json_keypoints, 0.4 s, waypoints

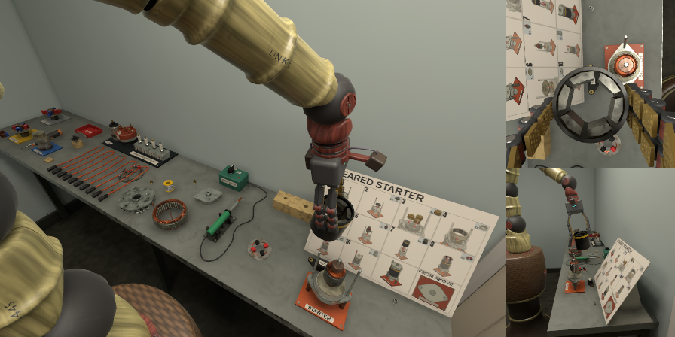R 482 -257 303, 19 -19 -96, -98 -4 -19, 81. Base. Camera 40 -297 710, 69 41 -60, 52 -85 2
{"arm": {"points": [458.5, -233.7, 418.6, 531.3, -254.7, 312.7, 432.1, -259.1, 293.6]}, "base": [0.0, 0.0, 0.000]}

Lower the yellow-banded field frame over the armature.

{"arm": {"points": [449.7, -261.0, 418.6, 493.6, -304.6, 306.5, 405.5, -288.9, 301.7]}, "base": [-0.1, 0.2, 0.000]}
